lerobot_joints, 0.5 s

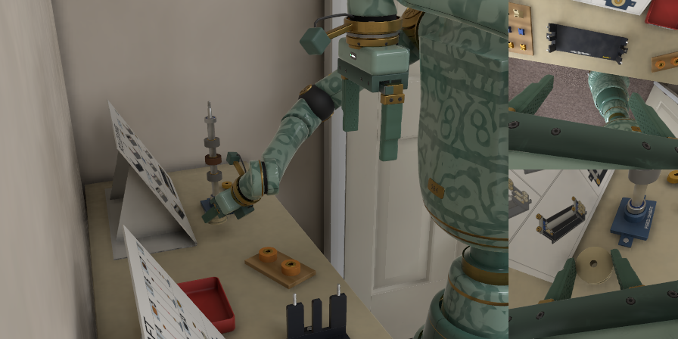R joints 54 29 -78 80 47 -115 -28, 548 -299 54, 42 -64 -64, -83 -55 0, 50. L joints 123 57 -94 108 156 -128 100, 421 278 419, 1 -1 -100, 1 -100 1, 110. Torso joints 367. Base. Camera 722 959 671, -20 -91 -37, -97 23 -4
{"right_j1.pos": 53.6, "right_j2.pos": 28.8, "right_j3.pos": -78.2, "right_j4.pos": 80.0, "right_j5.pos": 46.7, "right_j6.pos": -115.4, "right_j7.pos": -28.2, "right_grip.pos": 46, "left_j1.pos": 122.6, "left_j2.pos": 56.7, "left_j3.pos": -94.0, "left_j4.pos": 108.3, "left_j5.pos": 155.9, "left_j6.pos": -128.2, "left_j7.pos": 99.7, "left_grip.pos": 100, "t1.pos": 366.9, "forward.pos": 0.0, "left.pos": 0.0, "turn_left.pos": 0.0}

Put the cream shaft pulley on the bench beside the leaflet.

{"right_j1.pos": 52.6, "right_j2.pos": 26.7, "right_j3.pos": -80.4, "right_j4.pos": 74.2, "right_j5.pos": 42.8, "right_j6.pos": -108.7, "right_j7.pos": -29.2, "right_grip.pos": 38, "left_j1.pos": 122.5, "left_j2.pos": 56.8, "left_j3.pos": -94.0, "left_j4.pos": 108.3, "left_j5.pos": 155.9, "left_j6.pos": -128.2, "left_j7.pos": 99.7, "left_grip.pos": 100, "t1.pos": 367.0, "forward.pos": 0.1, "left.pos": 0.2, "turn_left.pos": 0.0}
